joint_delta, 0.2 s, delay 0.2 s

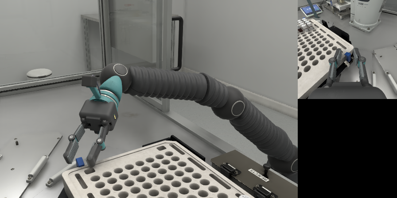R joints 6 42 35 54 62 121, 878 80 918, 65 65 -40, 71 -71 0, 35. Torso joints 141. Camera 1027 588 1240, -48 -80 -36, -86 52 0

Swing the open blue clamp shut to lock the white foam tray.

R502495498493508506501
